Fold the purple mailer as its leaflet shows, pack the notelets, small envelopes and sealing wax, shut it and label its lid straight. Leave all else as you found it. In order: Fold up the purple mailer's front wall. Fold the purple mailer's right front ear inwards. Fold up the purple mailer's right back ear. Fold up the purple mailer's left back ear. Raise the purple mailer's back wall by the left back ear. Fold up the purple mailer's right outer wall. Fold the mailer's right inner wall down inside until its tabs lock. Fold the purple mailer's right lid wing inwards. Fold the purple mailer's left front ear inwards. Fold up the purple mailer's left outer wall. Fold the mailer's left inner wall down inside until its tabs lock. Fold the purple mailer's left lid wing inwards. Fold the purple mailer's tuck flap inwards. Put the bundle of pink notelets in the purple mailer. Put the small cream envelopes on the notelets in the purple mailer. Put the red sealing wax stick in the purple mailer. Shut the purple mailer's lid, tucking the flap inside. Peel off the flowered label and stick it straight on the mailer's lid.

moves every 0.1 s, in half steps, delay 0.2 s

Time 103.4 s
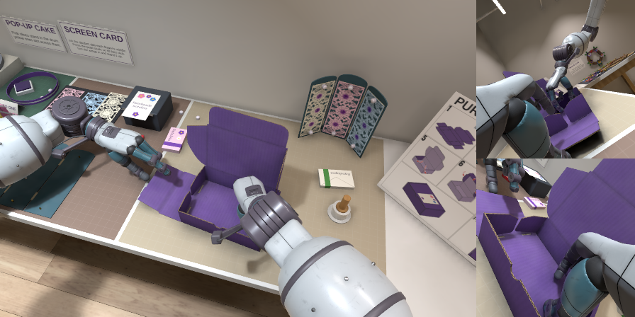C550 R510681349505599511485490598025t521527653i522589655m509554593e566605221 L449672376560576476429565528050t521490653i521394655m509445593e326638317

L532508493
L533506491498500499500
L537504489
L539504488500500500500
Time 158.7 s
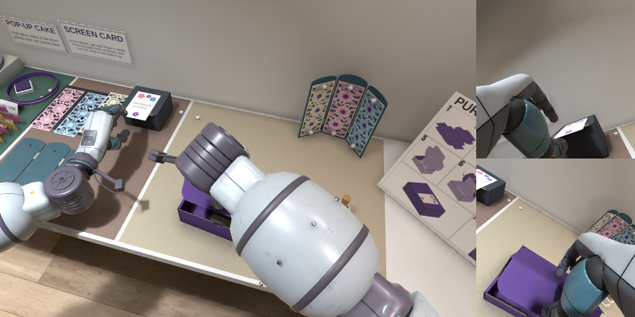C550 R496653347500600498538502592031t521522653i522594655m509554587e564604236 L425661409519558579504580441019t522469653i523415654m509446593e313650295

R495530491537500486500
R495526491534500487500t501505500i500498501
R495524491530500488500
R495520491t500504500i500497500
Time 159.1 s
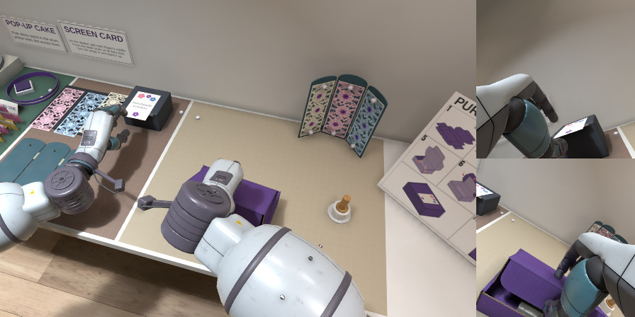C550 R495659345510597524537474589025t521527653i522590654m509555585e563609227 L425661409519558579504580441019t522469653i523415654m509446593e313650295

R496516489503500500500t500505499i500495499
R495512488486500504500i501494499
R494512485475500508500t500503500i500496500m500500499
R494508485470500512500t500500501i500499500
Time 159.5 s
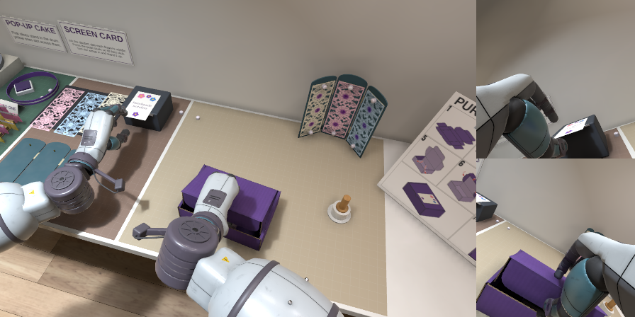C550 R495662343513594532536466587023t521529653i522590654m509555585e563612225 L425661409519558580504580441019t522469653i523415654m509446593e313650296

R494508485469500513500t500499500i500501500m500500501e507480524
R495508488469500513500t500499500i500501500m500500501
R496510489469500513500t500498500i500502500
R496510492474500510500t500497500
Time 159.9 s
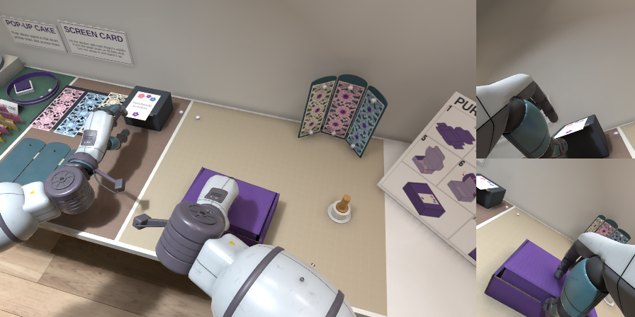C550 R493664339505599512538487592023t521529653i522591655m509555585e564608229 L425661409518558580504580441019t522469653i523415654m509446593e313650295

R498510496482500506500t500496500i500503500
R500512497489500504500
R501510498495500503500i499502500
R501510498496500502500
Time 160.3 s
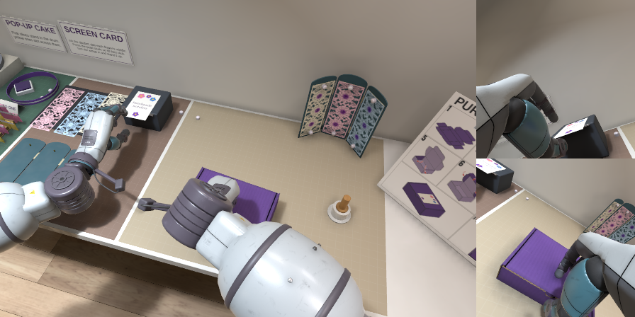C550 R492666337498600495538505592028t521525653i522594654m509555586e563608232 L425661409518558580504580441019t522469653i523415654m509446593e313650295

Ri500502500
hold
hold
R501484498 L505506522
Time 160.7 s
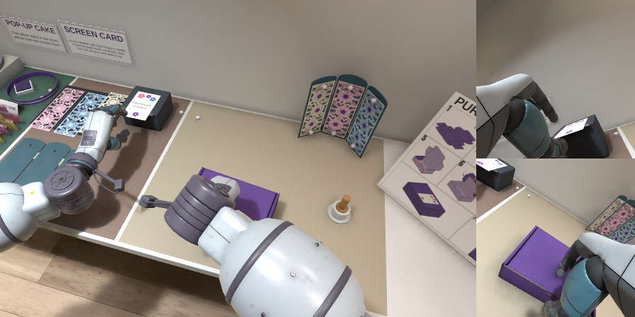C550 R492666337497600495538506592029t521525653i521594654m509555586e563608232 L425661409519558580504580441019t522469653i523415654m509446593e313650295

R503460500497498500500t500501500i500500501m500500507 L511512543
R515446507500490500500t500504500i500495500 L516514557e530494527
R524454509500482500500i501491500 L515516554500502500500t500498500e530492527
R531470510500472500500t500504500i501494500 L513516541506500499500t500499500i499499500e527498517
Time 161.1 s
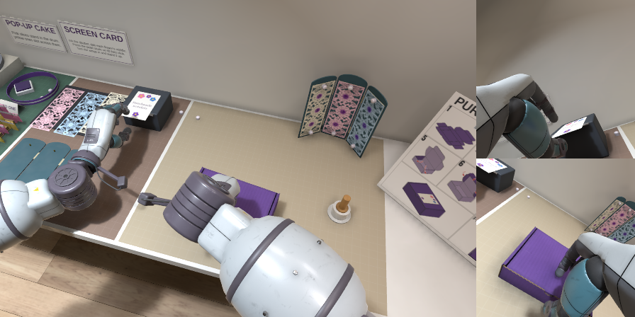C550 R493660337498600494536506593028t521526653i521594655m509554591e565605232 L427663417519558580504580441019t522469653i523415654m509446593e317650299

R538484510502466501500t500503500i501495500 L510512529513500497500t500496499i500502500m500500498
R541492513502464501500t500503500i500496500 L507508514t500499500i500499500m499500500
R543492514502464501500t500499500i500499500 L501500506503500500500t499496500i500503500
R541492513502464501500t500503499i500496499m500500499 Lt500497500i500503500m500500501
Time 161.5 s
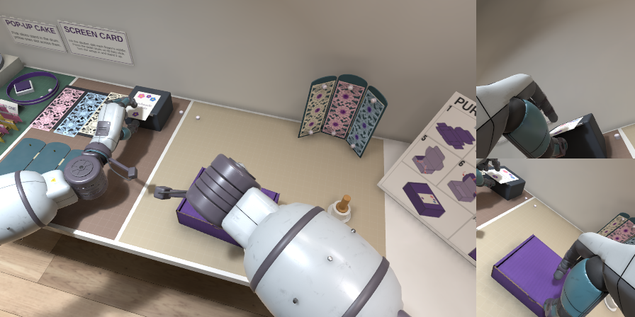C550 R499656339499600494517506598021t521529653i523587655m509555592e569596226 L429666424519553582504583445016t522467653i523415654m509446592e322650301

R541494513503464503500t500500501i500499500m500500501 L500500500497500500500t500496500
R543494514503464503500t500500501 Lt500496500i500503500
R544494513502464501500t500503500i500497500m500500499e511466486 L500500500496500502500i500503500
R541494513502464501500t500501500i500500501m499500500 Lt500497500
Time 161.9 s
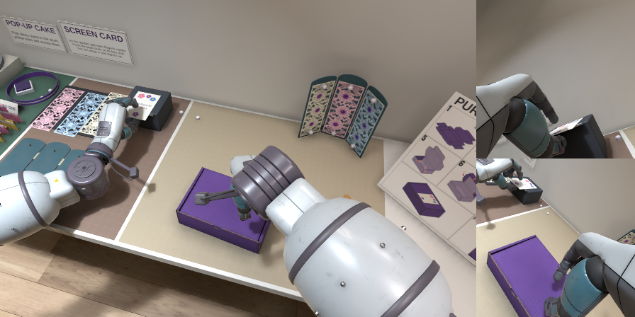C550 R508654342500600495490505599018t522531653i523585654m509555592e572589221 L429665424519554582504583444011t522463653i523418654m509446593e322650301

R541494513503464500500i500500501 L499500502497500500500t500497500i500503500
R541496513502464501500i500501500m500500501 L500502500496500499500t500497500i500503500
R543494514502464501500 L500498500t500497500i501503500
R541492516502464501500 L500498500497502500500t500497500i501503500
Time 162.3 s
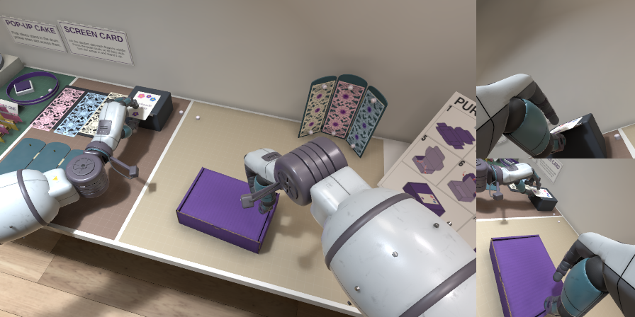C550 R517653345500600497464503593018t522531653i523585655m508554592e574585220 L429666424519556581504582442006t522460653i523421654m509446593e322650302

R541494513503464500500 L499498502t499497500i500503500
R541494513503464500500 L500488503t500497500i500503500
R538496513502466501500 L500476503t500496500i500503500
R532496511500472500500 L500468503t500496500i500503500
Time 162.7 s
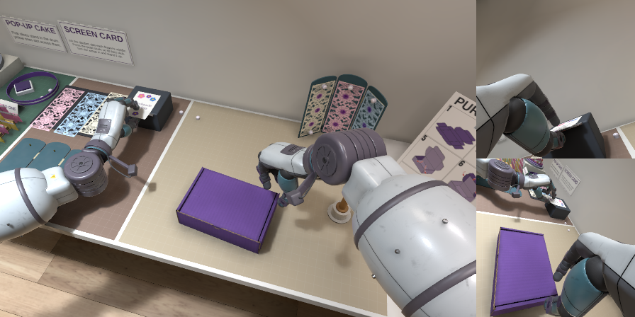C550 R527651348500600499438501579018t521531653i523584655m509555593e573585222 L429665424520557580503581441000t521456653i524425655m509446593e321649302

R524496509500478500500 L500468503t500496500i500503500
R512498505 L502462501499500502500t500496500i501504500e496488515
L503452503t500496500e493486518
L502440504500500500500i501504500e494484521
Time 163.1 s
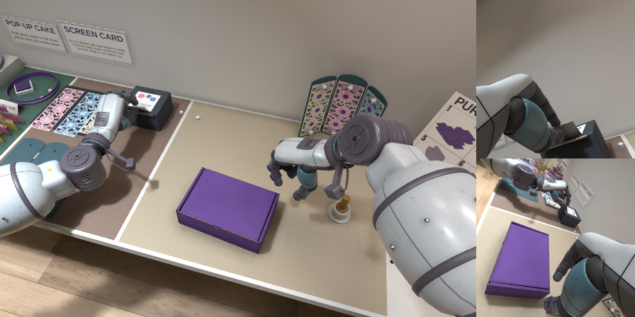C550 R532650350499600500426499568018t521531653i523584655m509555593e573586226 L429659425519557580503581441000t522452653i524428655m509446593e320648304

L501434506i500504500e495482522
L502434507e495480522
L502440507t500498500i500501500e498482519
L500464503t500495499i500503499m500500498e498490512
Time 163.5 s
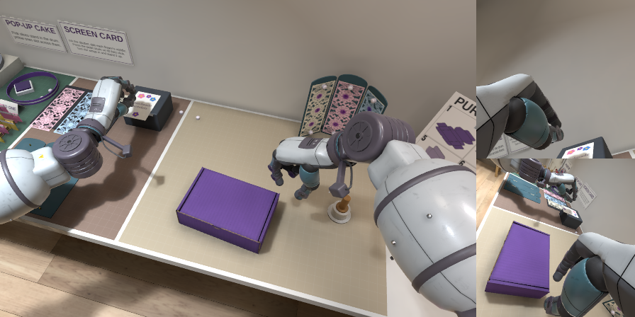C550 R532650350500600500426500568018t521531653i523584655m509555593e573586226 L429646426519558579503581441000t522450653i525432655m509446593e319644309

Lm500500496
L500500500
Lm500500496
Lm500500496
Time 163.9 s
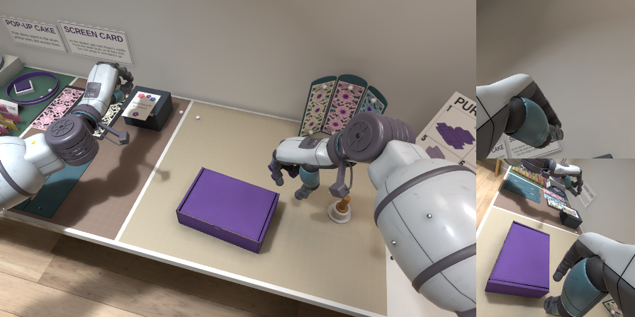C550 R532650350500600500427500568018t521531653i523584655m509555593e573586226 L429640426519558579503580441000t521449654i525432655m509445590e319643310

Li501504499
L499500494t500498499i500502499m500500499
L496500483t500508500i499494500m500500503
L492500472t500519500i498482500m500500506
